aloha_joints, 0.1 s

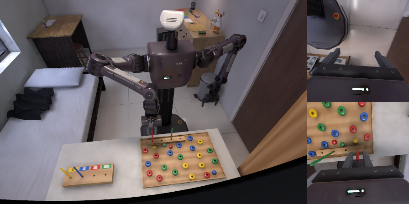R joints 127 42 -127 123 -65 8 -11, 439 -174 886, 17 -1 -99, -4 -100 0, 30. L joints 63 117 -143 130 -14 -26 74, 53 380 644, 0 0 -100, 0 100 0, 110. Torso joints 632. Base. Camera 976 -221 1697, -70 8 -71, 12 99 -1
[1.097, 2.049, -2.499, 2.264, -0.238, -0.462, 1.292, 1.00, 2.218, 0.724, -2.211, 2.142, -1.132, 0.131, -0.199, 0.27, 0.632, 0.000, 0.000, 0.000]

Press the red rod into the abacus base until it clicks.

[1.098, 2.049, -2.499, 2.263, -0.238, -0.462, 1.293, 1.00, 2.217, 0.721, -2.211, 2.141, -1.131, 0.130, -0.197, 0.00, 0.632, 0.000, 0.000, 0.000]
